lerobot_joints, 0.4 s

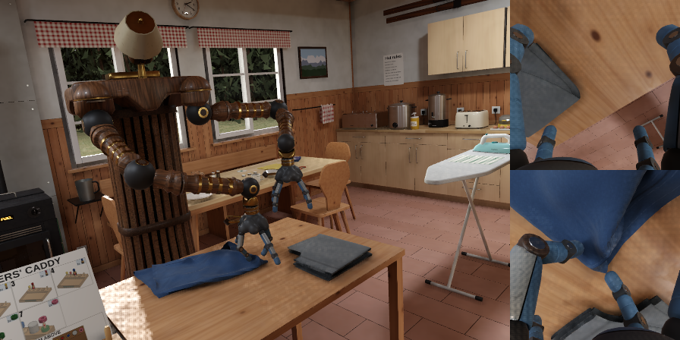R joints 1 68 -101 78 70 -75 -9, 595 179 849, 0 0 -100, 0 100 0, 50, tips 0 -35 179, 146 0 157, 0 35 179, -146 0 157. L joints 86 88 -112 123 75 -73 50, 480 470 979, 0 0 -100, -98 -18 0, 195, tips 0 110 179, 110 0 179, 0 -110 178, -110 0 178. Torso joints 451. Base. Camera 1796 -564 1481, -82 53 -20, 56 82 -10
{"right_j1.pos": 1.3, "right_j2.pos": 67.6, "right_j3.pos": -100.7, "right_j4.pos": 77.7, "right_j5.pos": 69.7, "right_j6.pos": -75.3, "right_j7.pos": -8.8, "right_grip.pos": 26, "right_thumb_x.pos": 0.0, "right_thumb_y.pos": -35.0, "right_thumb_z.pos": 178.9, "right_index_x.pos": 146.2, "right_index_y.pos": 0.1, "right_index_z.pos": 157.3, "right_middle_x.pos": 0.1, "right_middle_y.pos": 34.6, "right_middle_z.pos": 178.9, "right_ring_x.pos": -145.9, "right_ring_y.pos": 0.1, "right_ring_z.pos": 157.3, "left_j1.pos": 86.1, "left_j2.pos": 87.9, "left_j3.pos": -112.2, "left_j4.pos": 122.9, "left_j5.pos": 75.4, "left_j6.pos": -72.9, "left_j7.pos": 49.7, "left_grip.pos": 100, "left_thumb_x.pos": 0.0, "left_thumb_y.pos": 109.7, "left_thumb_z.pos": 178.5, "left_index_x.pos": 110.1, "left_index_y.pos": 0.3, "left_index_z.pos": 178.9, "left_middle_x.pos": 0.3, "left_middle_y.pos": -110.2, "left_middle_z.pos": 178.5, "left_ring_x.pos": -110.4, "left_ring_y.pos": -0.1, "left_ring_z.pos": 178.4, "t1.pos": 451.3, "forward.pos": 0.0, "left.pos": 0.0, "turn_left.pos": 0.0}

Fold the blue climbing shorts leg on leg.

{"right_j1.pos": 3.0, "right_j2.pos": 69.9, "right_j3.pos": -98.7, "right_j4.pos": 82.5, "right_j5.pos": 70.8, "right_j6.pos": -79.1, "right_j7.pos": -7.1, "right_grip.pos": 25, "right_thumb_x.pos": 0.0, "right_thumb_y.pos": -35.5, "right_thumb_z.pos": 178.9, "right_index_x.pos": 146.1, "right_index_y.pos": 0.1, "right_index_z.pos": 157.5, "right_middle_x.pos": 0.1, "right_middle_y.pos": 34.4, "right_middle_z.pos": 178.9, "right_ring_x.pos": -146.0, "right_ring_y.pos": 0.1, "right_ring_z.pos": 157.2, "left_j1.pos": 86.1, "left_j2.pos": 87.9, "left_j3.pos": -112.2, "left_j4.pos": 122.9, "left_j5.pos": 75.4, "left_j6.pos": -72.9, "left_j7.pos": 49.7, "left_grip.pos": 100, "left_thumb_x.pos": 0.0, "left_thumb_y.pos": 109.9, "left_thumb_z.pos": 178.3, "left_index_x.pos": 110.2, "left_index_y.pos": 0.1, "left_index_z.pos": 178.7, "left_middle_x.pos": 0.2, "left_middle_y.pos": -109.5, "left_middle_z.pos": 179.3, "left_ring_x.pos": -110.4, "left_ring_y.pos": -0.1, "left_ring_z.pos": 178.4, "t1.pos": 451.3, "forward.pos": 0.0, "left.pos": 0.0, "turn_left.pos": 0.0}
